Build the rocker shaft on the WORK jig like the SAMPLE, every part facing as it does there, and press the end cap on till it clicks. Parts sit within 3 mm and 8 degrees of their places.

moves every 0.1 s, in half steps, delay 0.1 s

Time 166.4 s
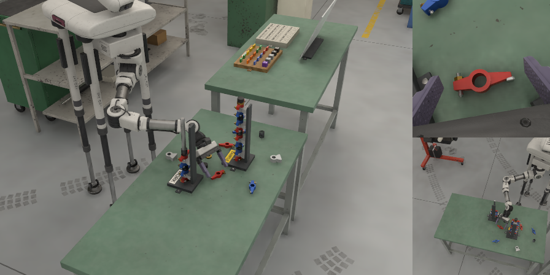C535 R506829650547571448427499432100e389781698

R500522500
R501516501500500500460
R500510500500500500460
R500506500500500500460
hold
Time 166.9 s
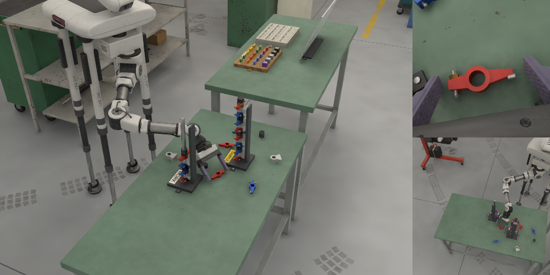C535 R506834650547571448426499432100e390784698

hold
R500500500500500500460
R500500500500500500490
R500500500500500500490
R500500500500500500490
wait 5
R500486500
R500470500
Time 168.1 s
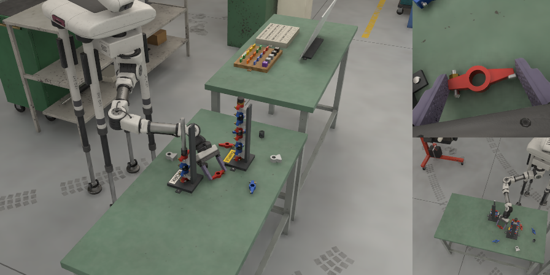C535 R506834650547571448426499432080e390784698

R499448501500502500500
R495440506500504500500
R485450516500510500500
R474470531500516500500
R459486544500524500500e477492501
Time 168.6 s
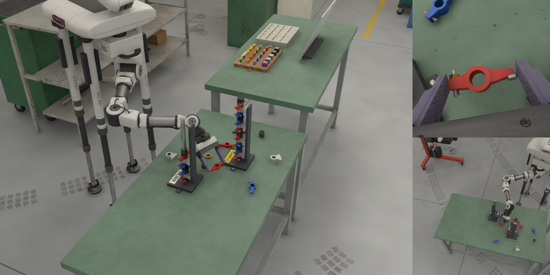C535 R504823652545571446423499436080e389779698

R445494553500532500500e476500502
R434498559500536500500e476500502
R426498559500540500500e477508504
R417494551500540500500e475502504
R411492543500540500500e470504505
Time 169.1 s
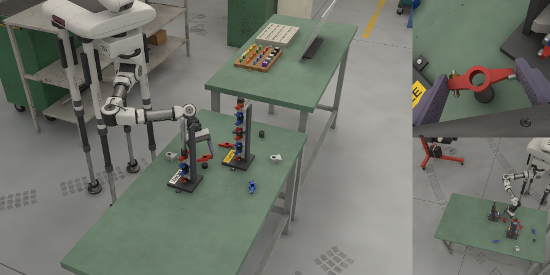C535 R489821666528571435408499460080e383778698

R398488525500540500500
R387484507501538501500
R383484485501538501500e437478512
R386490468500538500500e440456512
R391498456499540501500e447444511
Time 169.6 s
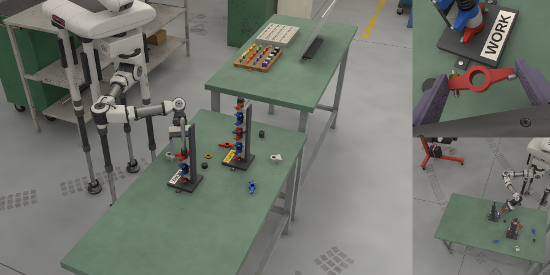C535 R463817668505571430400500492080e371778701

R396504450501540501500e457452512
R405508447501540501500e461476513
R409512448500540500500e471480511
R417514451500536500500e479472508
R426516453500534500500e485480505
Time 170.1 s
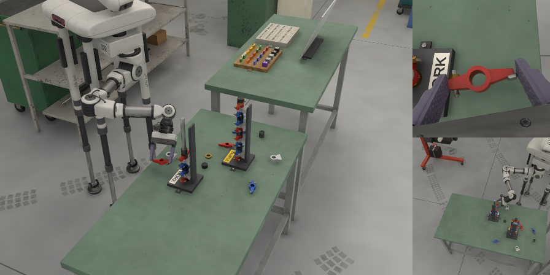C535 R438819656481571432404500526080e360768704

R443518461500528500500
R456530471499520501500
R475544483499512501500
R488552492
R496550499
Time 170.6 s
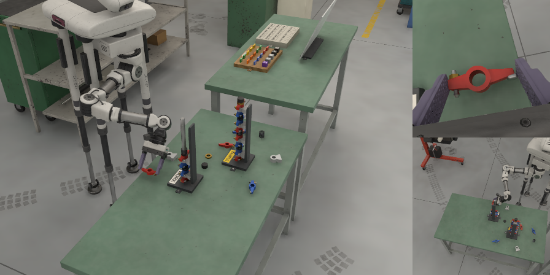C535 R426827648468571437410499544080e358768705

R500538500500500500519
R501520501
hold
R500500500
hold
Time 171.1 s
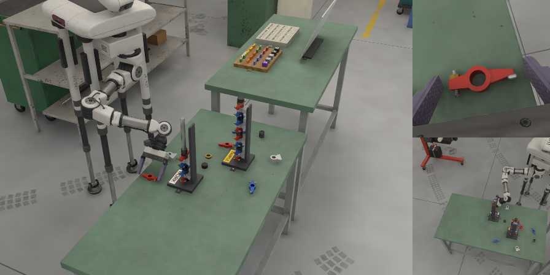C535 R426833648468570437410499544099e359772704

hold
R500484500
R500466500500500500460
R500444500501496499460
R500440500503490497460
R500454500506482497500
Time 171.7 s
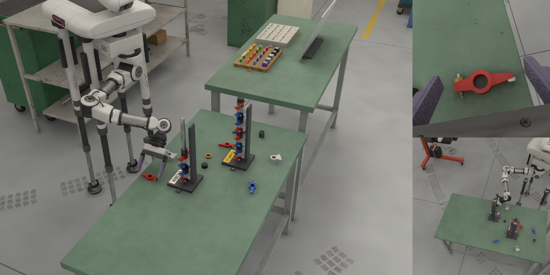C535 R426827648469571437410499543099e358769705

R501476499508476497460
R501492499511468497472
R500500500513464498500
R500500500513460498500
R503500500513460498500
